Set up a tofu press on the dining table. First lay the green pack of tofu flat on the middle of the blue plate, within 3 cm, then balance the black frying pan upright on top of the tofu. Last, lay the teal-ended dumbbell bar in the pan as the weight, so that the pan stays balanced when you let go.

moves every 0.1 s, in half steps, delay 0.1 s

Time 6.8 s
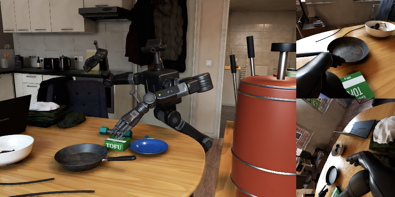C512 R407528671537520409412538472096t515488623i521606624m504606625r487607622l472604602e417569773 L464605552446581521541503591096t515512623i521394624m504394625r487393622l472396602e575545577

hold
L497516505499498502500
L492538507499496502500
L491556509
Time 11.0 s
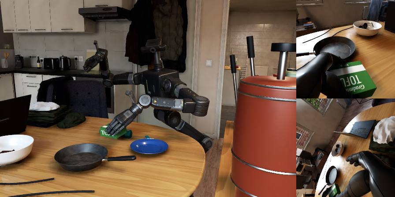C512 R407528671537520409412538472096t515488623i521606624m504606625r487607622l472604602e417569773 L455607563446580526549505587088t516505625i521401626m504403626r488404622l471396602e572579576

L544492487e522566533
L553494481499498502500t500468502r500506500l505505502e526570539
L567500474499496502500e531572548
L580506471499494502500e535570556
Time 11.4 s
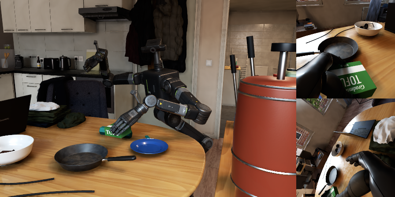C512 R407528671537520409412538472096t515488623i521606624m504606625r487607622l472604602e417569773 L463606560446580526550506587088t516505625i521401626m504403626r488404622l471396603e576592583

L589508471499492502500e537566562
L594512474499490502500e537558566
L598514475498490499500e535552565
L596514479498492499500e533544566
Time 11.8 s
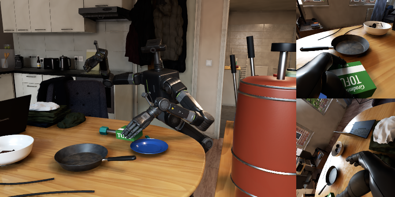C512 R407528671537520409412538472096t515488623i521606624m504606625r487607622l472604602e417570773 L480608554443579523545507589088t516505625i521401626m504403626r487404622l472397603e584606595

L589514485500492500500e529536560
L578512490499492502500e524528553
L562508494500494500500e520522543
L546504495500496500500
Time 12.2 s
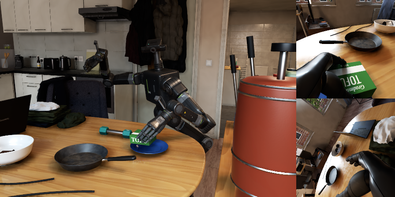C512 R407528671537520409412538472096t515488623i521606624m504606625r487607622l472604602e417570773 L497612551442579519540507592088t516505625i521401626m504403626r487404622l472397603e590613607

L528500498500498500500
hold
hold
Lt500470502i498520503m500507501r500505501l504503501
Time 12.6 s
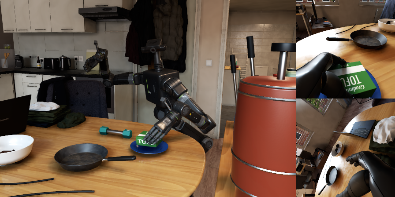C512 R407528671537520409412538472096t515488623i521606624m504606625r487607622l472604602e417569773 L504613550441579518538507592088t516505625i521401626m504403626r487404622l472397603e591615612

hold
hold
L501496503r501507501
L501500503498500504500
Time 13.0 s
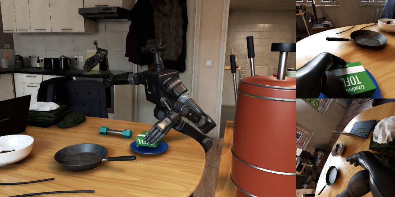C512 R407528671537520409412538472096t515488623i521606624m504606625r487607622l472604602e417569773 L504613550441579518538507592087t516505625i521401626m503404627r487404622l472398603e591615611

L503502504497500505500
L503504504499500506500
L502504501499500506500
L502504501499500506500
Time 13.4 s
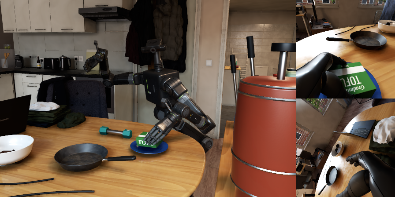C512 R407528671537520409412538472096t515488623i521606624m504606625r487607622l472604602e417569773 L504614550439578517538509592087t516505625i521401626m503404627r487404622l472398603e591617614

L502506501499500506500l502502501
L501506503497500505500
L501508503498500504500
L501508503
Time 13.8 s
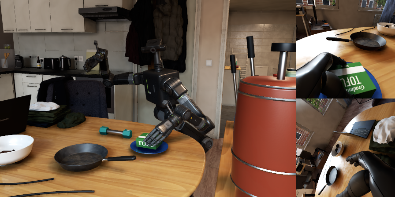C512 R407528671537520409412538472096t515488623i521606624m504606625r487607622l472604602e417569773 L504616550436575517537511592087t516505625i521401626m503404627r487404622l472398603e591619616

L502508501
L501508503
L501508503
L499496502
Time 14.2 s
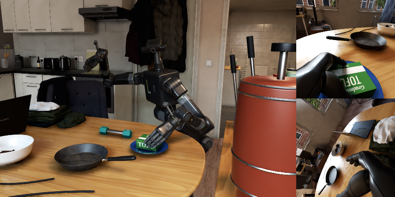C512 R407528671537520409412538472096t515488623i521606624m504606625r487607622l472604602e417569773 L504618550435575516537512592087t516505625i521401626m503404627r487404622l472398603e591620618

hold
hold
hold
hold
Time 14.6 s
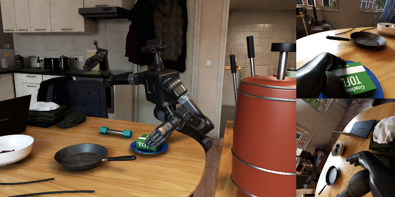C512 R407528671537520409412538472096t515488623i521606624m504606625r487607622l472604602e417570773 L504618550436575516537512592087t516505625i521401626m504404627r487404622l472398603e591620618

hold
L499498502t500476503i498515502m501505500l502500500
Lt500491502i499506501m500502500r500502500l501501500
Lt500501500i500499500m500499500r500499500l500501500
Li500498500m500499500
Lt500499500m500498500r500498500
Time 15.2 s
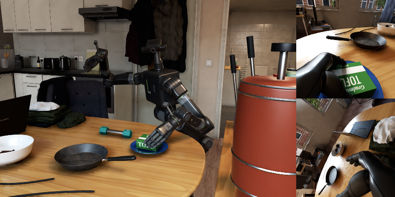C512 R407528671537520409412538472096t515488623i521606624m504606625r487607622l472604602e417569773 L504618550436575516537512592092t516509624i521400626m503403627r487403622l471398603e591620618

Lt500499500m500498500r500498500l501501501
Lt500501500m500496500r500497500l501502501
Lt500501500m500497500r500497500l501501501
Ll501500500
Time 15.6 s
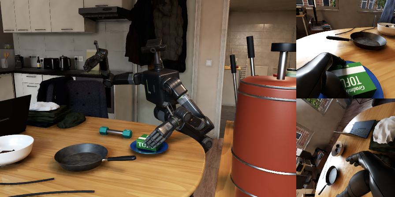C512 R407528671537520409412538472096t515488623i521606624m504606625r487607622l472604602e417569773 L504618550436575516537512592096t516511623i521400626m503400627r487400622l471399603e591620618

hold
L499496502i500499500l501500500
L501478503t500497501
L504454502
L509434500
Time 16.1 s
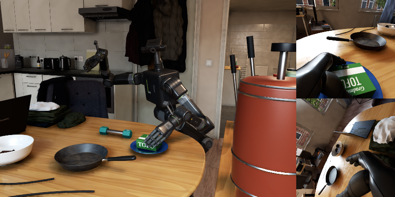C512 R407528671537520409412538472096t515488623i521606624m504606625r487607622l472604602e417570773 L504616550436575516537512592096t517511624i521399626m503399627r487399622l471397603e591619617

L514426498
L514428498t499502499i500498499m500497499r500496500l500499500
L512438497i500496499m500496499r500495500l500498499
L509462500t499503499m501496499
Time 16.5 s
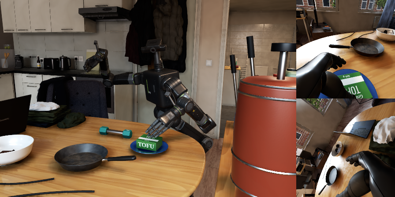C512 R407528671537520409412538472096t515488623i521606624m504606625r487607622l472604602e417569773 L507602549436575516537512592096t516510624i521399625m503397626r487396622l472397603e592615611

Li500497499
Lr500499499
hold
Li500499500
hold
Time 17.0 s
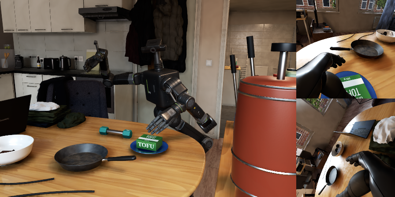C512 R407528671537520409412538472096t515488623i521606624m504606625r487607622l472604602e417570773 L508599549436575516537512592096t515512623i521394624m504394626r487393621l472396602e592613609

hold
L500498500
hold
L498498499
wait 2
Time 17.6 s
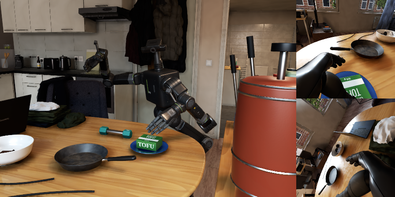C512 R407528671537520409412538472096t515488623i521606624m504606625r487607622l472604602e417569773 L508600548436575516537512592096t515512623i521394624m504394626r487393621l472396602e592613609

hold
R501496503 L501498503
R501492503
R503484504e505484504 Le503492508
R503476504e508474506 L499500502e504486511
R502470505499500502500e512466508 Le504482515
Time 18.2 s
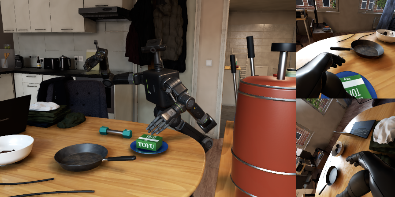C512 R407527671537520409412538472096t515488623i521606624m504606625r487607622l472604602e417568772 L508600548436575516537512592096t515512623i521394624m504394626r487393621l472396602e592613610

R501470503e512466508 Le503482517
R499462502e513458506 Le502478519
R499458502e513454506 Le504474520
R499456502e514452504 Le503472521
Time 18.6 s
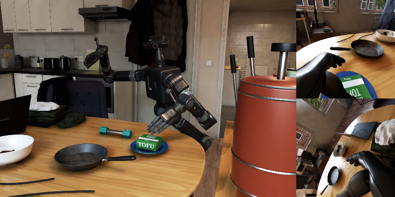C512 R408520671537520409412537472096t515488623i521606624m504606625r487607622l472604602e419561774 L508600549436575516537512592096t515512623i521394624m504394626r487393621l472396602e592609612

R499456502e514450504 Le501470521
R499454502e514450504 Le501470521
R499454502e512450503 Le501470521
R497454501e512450503 Le500470520
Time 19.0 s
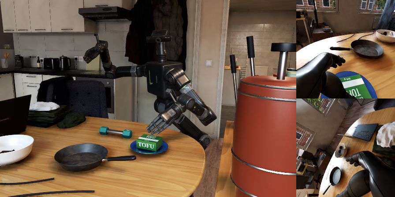C512 R408512671537520409412537472096t515488623i521606624m504606625r487607622l472604602e421551775 L508600549436575517537512592096t515512623i521394624m504394626r487393621l472396602e593603616

R497458501e512452503 Le498470519
R497462501e509456504 L499498502e499472517
R496466503e507462503 L500496500e498474514
R496470503e505468503 Le498478513
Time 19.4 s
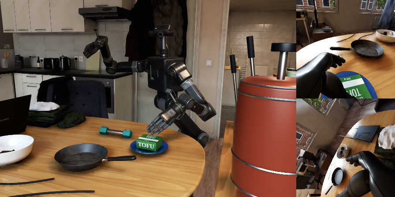C512 R407503671537520409412537472096t515488623i521606624m504606625r487607622l472604602e423542775 L508600548436575516537512592096t515512623i521394624m504394626r487393621l472396602e592597620

R497474501e504472502 L499496502e499482511
R497482501e504480502 Le498486508
R499488502501500498500e502486501 L499496502
R499494502
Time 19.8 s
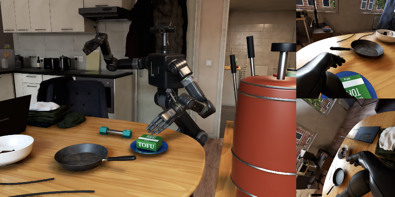C512 R407498671537520409412537472096t515488623i521606624m504606625r487607622l472604602e424536776 L508600549436575517537512592096t515512623i521394624m504394626r487393621l472396602e592593622

hold
hold
hold
L500498496t500499500r500502500
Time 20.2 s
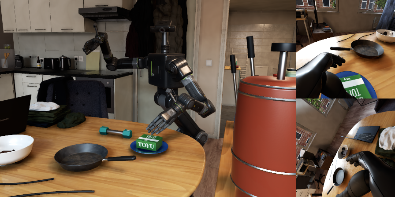C512 R407498671537520410412538472096t515488623i521606624m504606625r487607622l472604602e424535776 L508600549436575516537512592096t515512623i521394624m504394626r487393621l472396602e592593622

L502498472496500500500t500494501i500506501m500505499r500507500l500504502
L503498442489500499500t500489501i500511501m500511499r500512500l500508504
L503498410483500499500t500485501i500513501m500511500r500513500
L500498392480498500500t499486500i500512500m500513500r500513500
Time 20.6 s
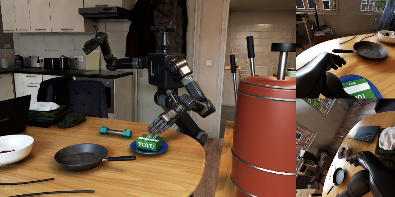C512 R407498671537520410412538472096t515488623i521606624m504606625r487607622l472604602e424535776 L508600541436576513537516591086t516504624i521403625m504402625r487403621l472401605e591592619

L490498385478498499500t499487500i500512500m500512500r500513500l501506503
L479496386477498498500t500487500i500511500m500512500r500513500l501510503
L457496395475498497500t500493500i500512500m500512500r500511500l500513503
L434500407472498498500t500495500i500505500m500505500r500505500l500513501
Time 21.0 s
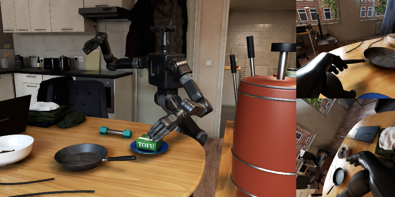C512 R407498671537520410412538472096t515488623i521606624m504606625r487607622l472604602e424535775 L506600518437577502537528589055t515487624i521418625m504417625r487419621l473411609e583588607

L412506425473498496500t500497500i500505500m500505500r500503500l500505500
L399514443476496495500t500497500i500502500l500503500
L390520457476496495500m500501500l500502500
L389522468478498496500t501489498i500507499m500503499
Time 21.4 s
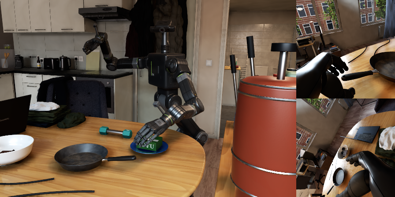C512 R407498671537520410412538472096t515488623i521606624m504606625r487607622l472604602e425535776 L489602503439578489537541583045t515483624i521424626m504423625r487424621l472420609e568584596

L402520478482498496500t500498500i500501500m500501500
L427514485487498498500t500501500i500499500
L458506496492500498500
hold
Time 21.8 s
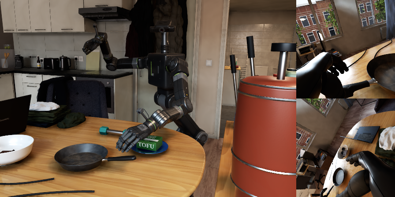C512 R407498671537520410412538472096t515488623i521606624m504606625r487607622l472604602e425535776 L472607497441578480537549579040t515481624i521426625m504424625r487424621l472422609e551583593

hold
hold
hold
hold
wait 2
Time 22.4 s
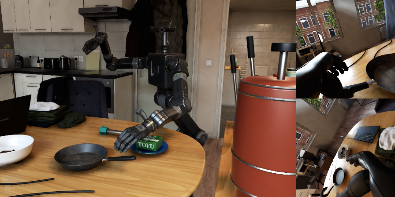C512 R407498671537520410412538472096t515488623i521606624m504606625r487607622l472604602e424535775 L471607497441578479538549578042t515482624i521425625m504424625r487424621l472422609e549583593

hold
L498516504
L493536501501498503500
L487552498
L484552497
